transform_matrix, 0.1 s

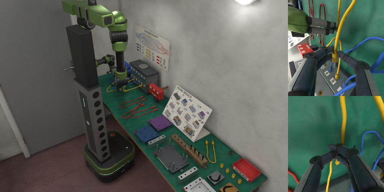R 248 62 875, 15 27 -95, 24 92 30, 0, tips 0 8 138, 12 -11 140, -12 -11 140. L 307 144 943, -1 -72 -70, 9 69 -72, 7, tips 0 12 144, 12 -11 147, -12 -14 147. Base. Camera -859 -1530 2150, 55 61 -57, 74 -68 -1
right matrix: -0.959 0.240 0.154 0.248 0.274 0.924 0.265 0.062 -0.078 0.296 -0.952 0.875; gripper: 0.000; thumb: 0.000 0.008 0.138; index: 0.012 -0.011 0.140; middle: -0.012 -0.011 0.140
left matrix: -0.996 0.086 -0.010 0.307 0.066 0.692 -0.719 0.144 -0.055 -0.716 -0.695 0.943; gripper: 0.007; thumb: 0.000 0.012 0.144; index: 0.012 -0.011 0.147; middle: -0.012 -0.014 0.147
base: 0.000 0.000 0.000

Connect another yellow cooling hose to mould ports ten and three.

right matrix: -0.961 0.232 0.151 0.248 0.265 0.927 0.266 0.060 -0.078 0.296 -0.952 0.894; thumb: 0.000 0.015 0.133; index: 0.012 -0.014 0.137; middle: -0.012 -0.014 0.137
left matrix: -0.996 0.085 -0.011 0.307 0.067 0.692 -0.719 0.144 -0.054 -0.717 -0.695 0.943; gripper: 0.000; thumb: 0.000 -0.009 0.134; index: 0.012 0.007 0.138; middle: -0.012 0.005 0.139
